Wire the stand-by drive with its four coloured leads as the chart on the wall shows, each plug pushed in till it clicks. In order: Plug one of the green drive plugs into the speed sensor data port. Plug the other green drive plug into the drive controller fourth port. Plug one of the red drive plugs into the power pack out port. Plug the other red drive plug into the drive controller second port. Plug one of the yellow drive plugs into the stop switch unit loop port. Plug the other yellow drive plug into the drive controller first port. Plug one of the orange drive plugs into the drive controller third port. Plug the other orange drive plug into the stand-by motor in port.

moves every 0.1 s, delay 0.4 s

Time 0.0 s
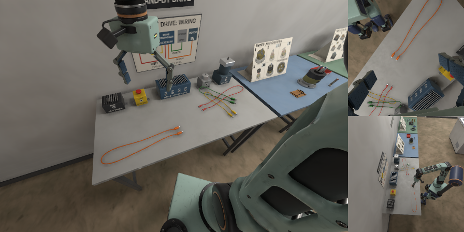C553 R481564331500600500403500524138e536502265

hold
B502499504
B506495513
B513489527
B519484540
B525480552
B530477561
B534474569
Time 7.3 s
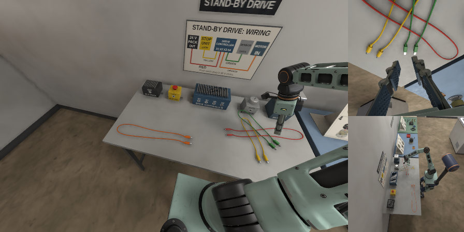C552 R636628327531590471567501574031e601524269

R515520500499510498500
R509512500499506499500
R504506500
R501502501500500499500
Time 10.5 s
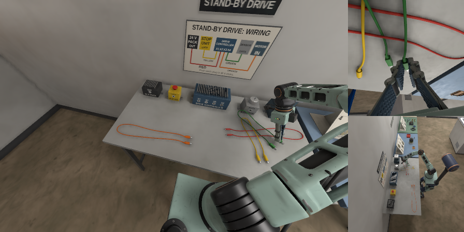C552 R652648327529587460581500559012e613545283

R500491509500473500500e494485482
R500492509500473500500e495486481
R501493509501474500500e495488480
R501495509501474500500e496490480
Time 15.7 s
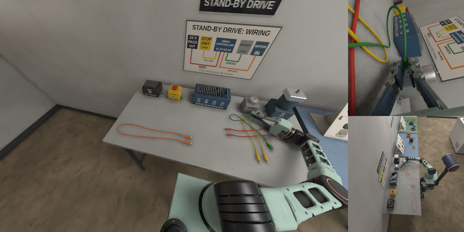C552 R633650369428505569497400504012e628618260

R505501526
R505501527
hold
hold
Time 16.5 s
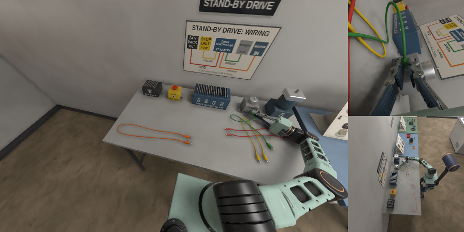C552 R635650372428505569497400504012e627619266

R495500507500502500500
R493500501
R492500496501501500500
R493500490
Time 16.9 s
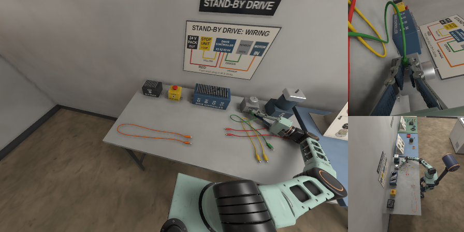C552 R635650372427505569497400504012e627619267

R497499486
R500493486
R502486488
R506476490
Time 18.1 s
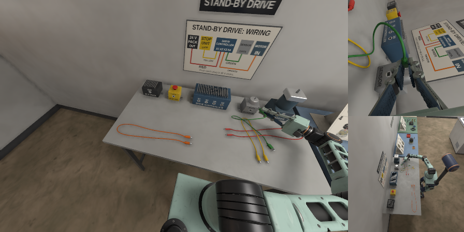C553 R636632361429505570497400504012e631609248

hold
hold
R497500499499500497500
R494501499498500493500
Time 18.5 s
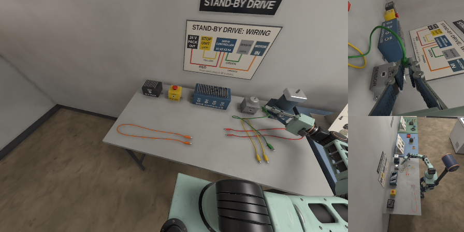C553 R637629360429505570497400504012e631607247

R490501498498501489500
R487501498497501487500
R483501497496502482500
R479501496495502477500
R476501495495502474500
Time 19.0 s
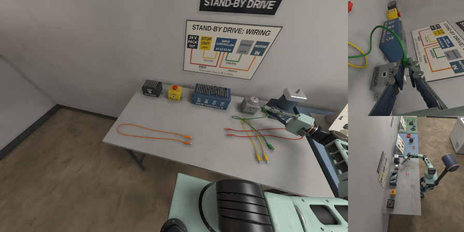C553 R636629360429509570492400505012e631605245

R476502495495502474500e493454477
R476502496496502474500
R477501496496501475500
R477501496496501475500
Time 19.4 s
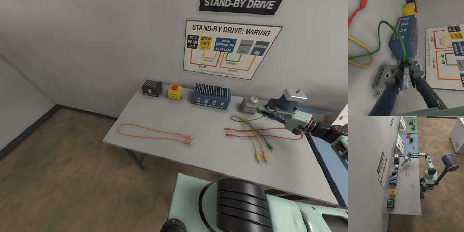C553 R629630359436531571467406511012e631592235

R476501496496501475500
R476502496496502475500
R476502497496501475500
R477504497496501477500
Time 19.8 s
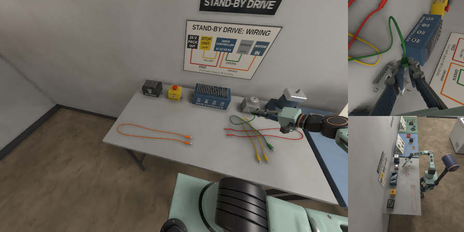C552 R618631357455556569434427517012e627571227

R479505497496500479500
R482508497497500482500
R486512498498500485500
R490514498498500487500
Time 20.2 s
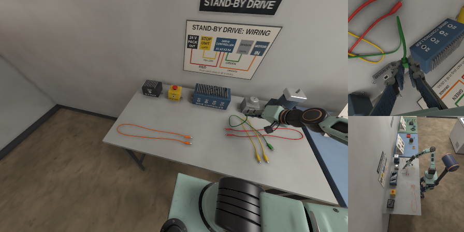C553 R608633355482572567413457522012e615540232

R493516499498501489500
R496522499499501492500
R499528499499501494500
R501532499498500495500e509514533
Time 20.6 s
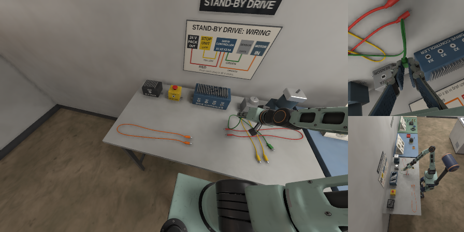C553 R601636354503577564404484524012e592515254

R501530499498500496500e512517528
R500523499
R499514499
R500506499
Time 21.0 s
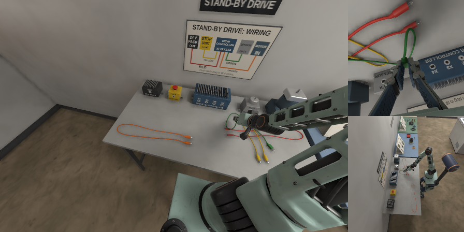C553 R599645354513576563403496525012e583513272

R500502500
hold
hold
hold
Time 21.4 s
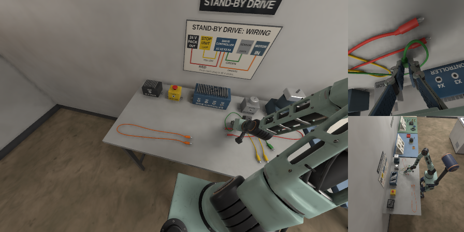C553 R599655353515577562403500524012e587519281

R500500500500500499519
hold
R500500500500500500500
hold
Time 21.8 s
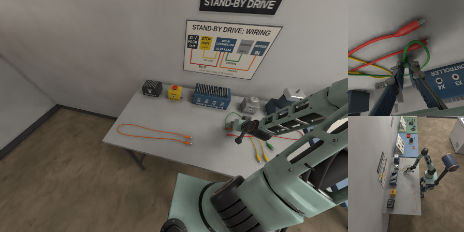C553 R599655353515577562403500524012e588519281

hold
hold
hold
hold
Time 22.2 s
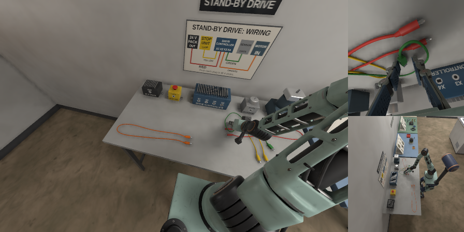C553 R599655353516577562403500524031e587519282

R500501498497500501497
R501502496494500502500
R502502495492501502500
R502503494490501502500
R501502495492501502500
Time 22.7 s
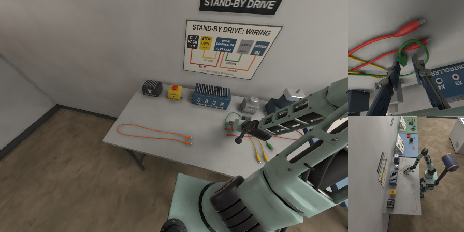C553 R599655353516577562403500524031e587519281

R501502495494501502500
hold
hold
hold
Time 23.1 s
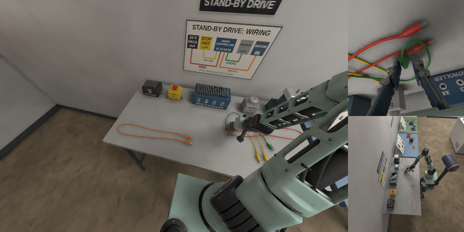C553 R600656351514584552403500525028e584517281

R500502497499502500500
R500503496499503500500
R499503496500504500500
R499503495500504501500
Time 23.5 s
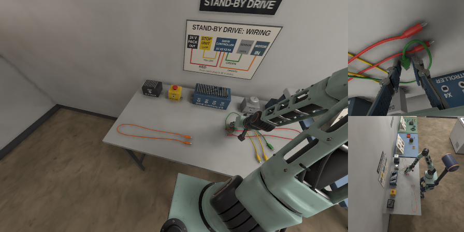C553 R600656351513586549403500526028e583516282

hold
hold
hold
R498501498499501500472
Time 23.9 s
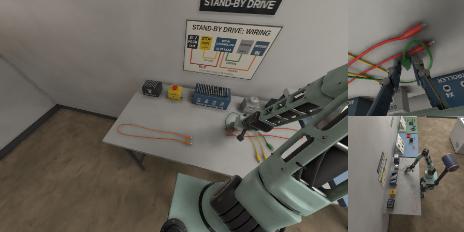C553 R600656350516586549405501530028e581516283

R498500498
R499500499
R501500500500500501500
hold
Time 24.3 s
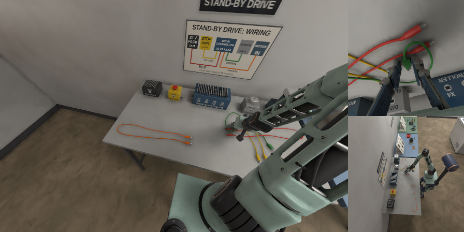C553 R600656350516586548405500531028e580516283

R500500500
hold
hold
R500487500
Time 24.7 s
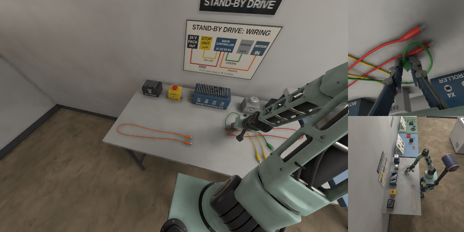C553 R600656349516587547405500532019e579515283

R500475501501499501500
R502470504501499504500
R506471508502499507500
R510472511503499509500
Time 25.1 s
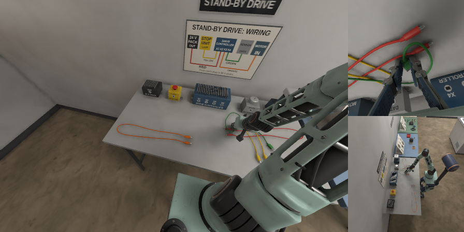C553 R600656349515587547405500532019e580515283

R514475515505499512500
R518479520507498516500e554527460
R520482522507497518500e556536466
R519485522507497518500
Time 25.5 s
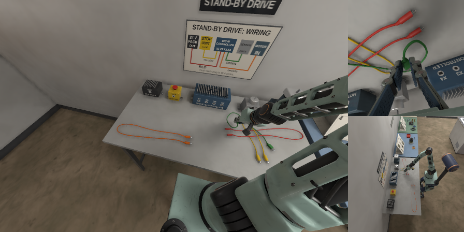C553 R601643351509587549405493530019e580511270

R518487520507498517500
R515490518506499515500
R511493513504499511500
R507496509503499507500
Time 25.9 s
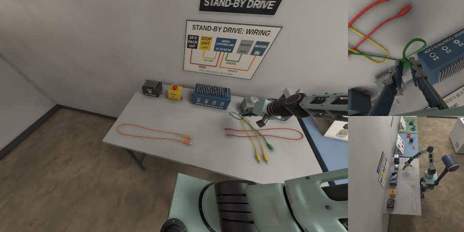C553 R608634359488583555408469526019e599520255

hold
R501500501
hold
hold
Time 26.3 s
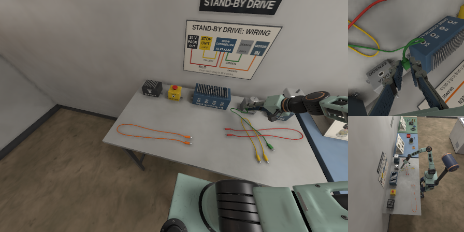C553 R614630366471575560416450521019e614536250

R508508499
R516517497
R525526496500501501500
R528530496
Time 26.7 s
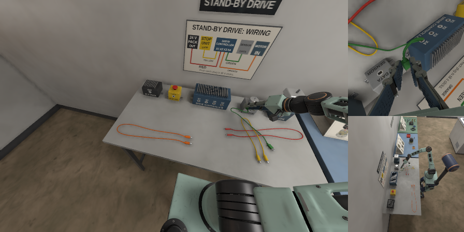C553 R614630367470573561417449521019e616538250

R526530498
R522528500
R515519504
R509510507
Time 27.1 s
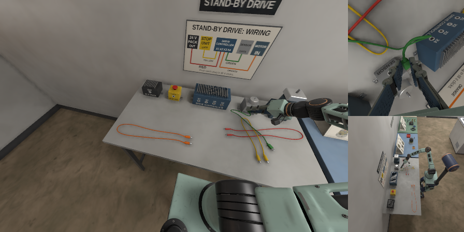C553 R622638366469573561417448521019e620544250

R504504508
R503501509
R502500509
R502500509
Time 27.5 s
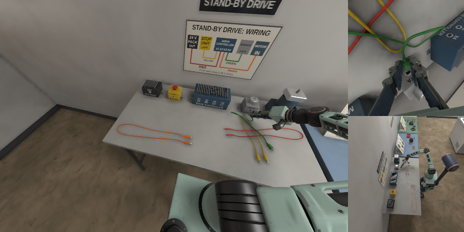C553 R630648366469573561417448521019e625554252

R503500509501501499500
R504500511
R505500511501501499500
R505500514502502499500
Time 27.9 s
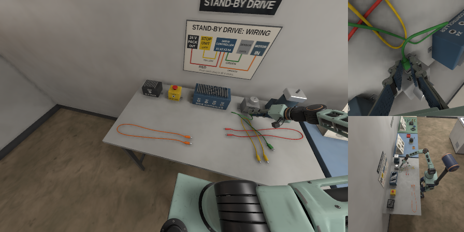C552 R632648370469573561417448521019e626556256

R506500516
R507500518503502499500
R507500518
hold
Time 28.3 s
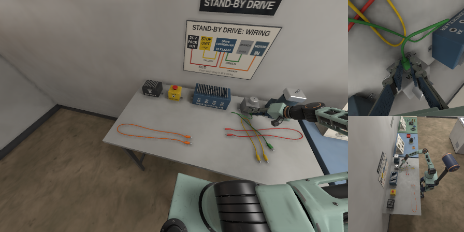C552 R632648372470574560417449521019e626556259

hold
hold
R503501509501502499500
R501501503500502500500
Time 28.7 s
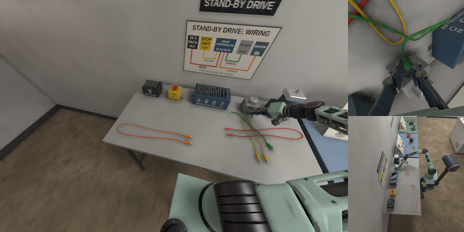C552 R633648374469574560417449520019e626557261

R500502500
R499502498501501500500
hold
R499501498
hold
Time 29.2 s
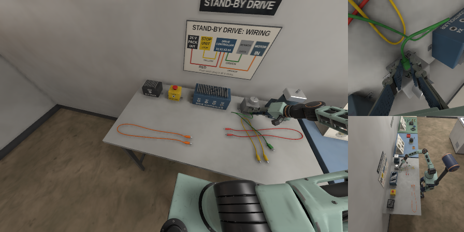C552 R633648373469574560417449521019e626556259

hold
R499501499499500501512
R500501500
hold
hold
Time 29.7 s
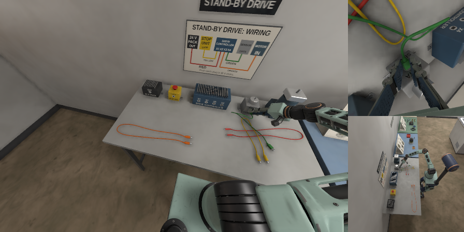C553 R632648372470573561417449521019e625556258

hold
hold
hold
R504490492499501500500
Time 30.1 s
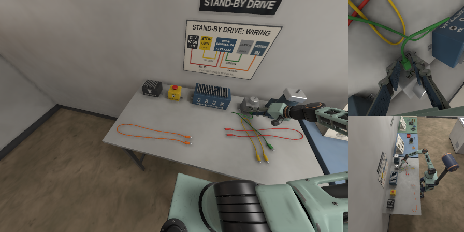C553 R632649372469573561417448521031e625556258

R508481483497502501500
R509479477492507504500
R507484478487513507500
R505488481484517507500
R503492482483518507500e480472514
R502496483482519507500
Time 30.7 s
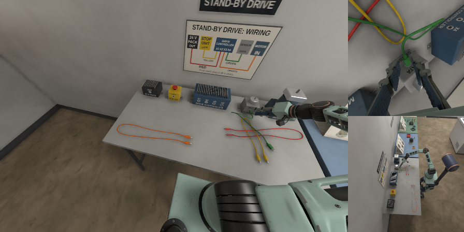C552 R635643368470575559419448525031e624552256

R502497485483519506500
R501497486484519505500
R501497485484520504500
R502497485484521503500
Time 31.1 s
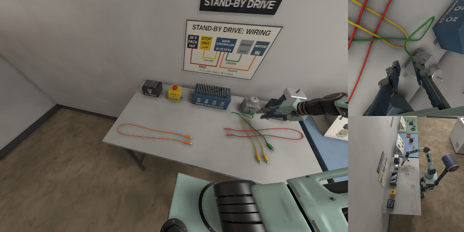C553 R637638359476585547435450557031e616539259

R502497485484521502500
R502498485484522501500
R502498485485522500500
R501498485486522499500
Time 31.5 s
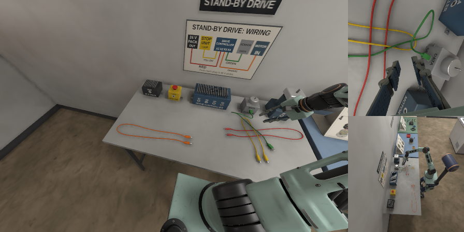C553 R637637352481593532460463584031e607530267

R502499485486522498500
R502500486486522497500e488496515
R502501485486523497500
R502501485487523496500
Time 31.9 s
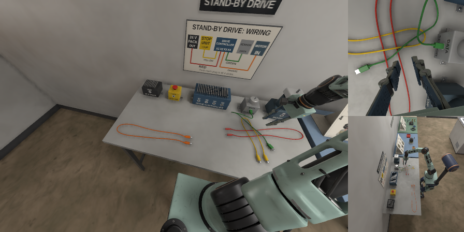C553 R638636346488598516491483598031e599525275

R501502485488522494500
R501503485488522493500
R502504485489523492500
R502505485489523491500
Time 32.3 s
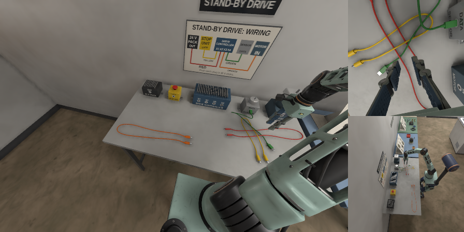C553 R639636339495600499524502597031e594523282

R501506484489522491500
R501508485490522490500
R502509485490522489500
R502509486491521488500e494509518
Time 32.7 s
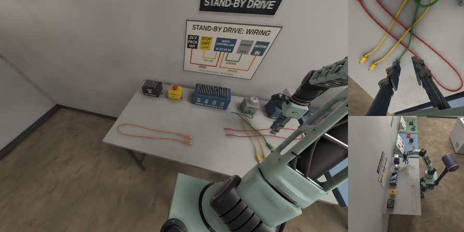C553 R640637333503598483556513582031e588523289

R502509485491521487500e494509517
R502507486492518488500
R501506490494514489500
R501504494496509492500
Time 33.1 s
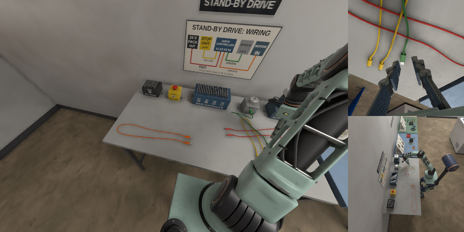C553 R641640326509594466581512557031e584526296

R500503496498506496500
R500501498499503498500
hold
hold
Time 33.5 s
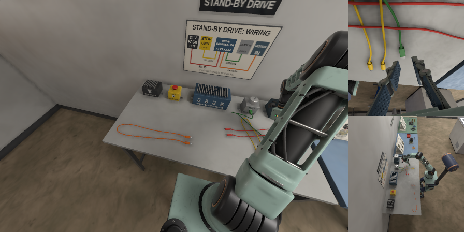C553 R641643321515588454594502534031e582529303

hold
R500504499503501501500
R499509499507502502500
R498513498510503503500
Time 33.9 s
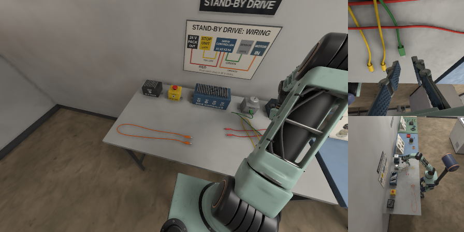C553 R641644320515587452595500530031e581530305

R497516498510503503500
R498519499508503503500
R499519499505502502500
R500517499
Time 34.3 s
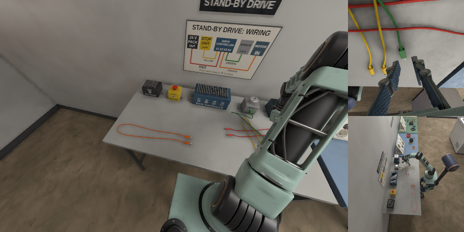C553 R641646320513590458596500528031e582530303

R500511500
R500505501
R500503501
hold
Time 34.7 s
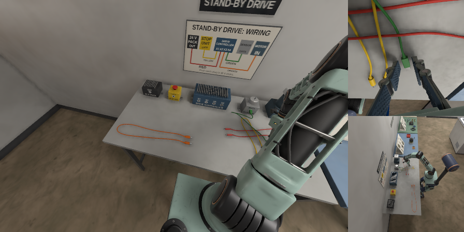C553 R640654319508594467597500525031e585530301

hold
R500502501500500500490
R500500501500500500490
R500500501500500500490
R500500500500500500477
hold
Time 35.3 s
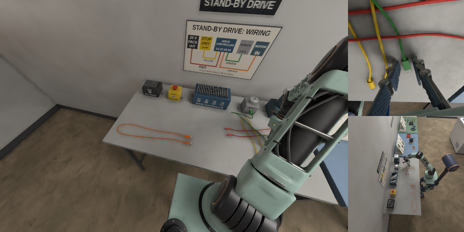C552 R640656319508594467597500525031e586531301

hold
hold
hold
R500485500500497500500
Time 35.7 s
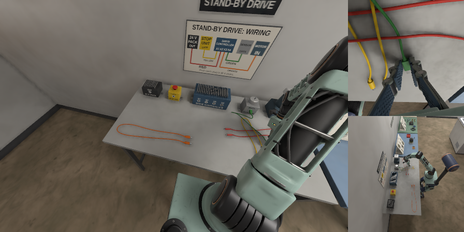C553 R640656320508594467597500525016e586531301

R499471502500493500500
R494466507501485500500e485478484
R489471512500478500500e483479484
R486479516500475500500
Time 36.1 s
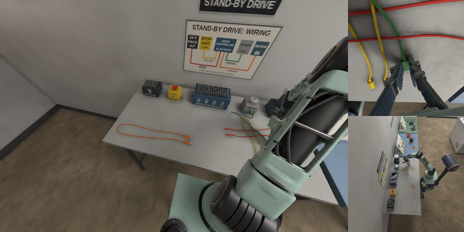C553 R640656320508594467597500525015e586531301

R484487519500474501500
R483492520501473501500
R483494519501473501500
R483494519501473501500
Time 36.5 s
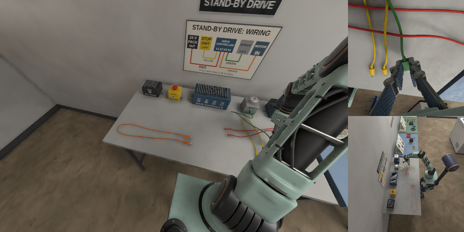C552 R638643322515594470589500545015e580522295

R483495520501473501500
R483496520501474501500
R483496520500473501500
R483496519500473501500
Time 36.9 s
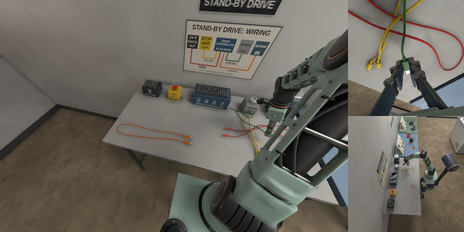C553 R631639330525595479565500576015e573517292

R483498518501474501500
R484499519501474501500
R484499519500473501500
R483500519500473501500
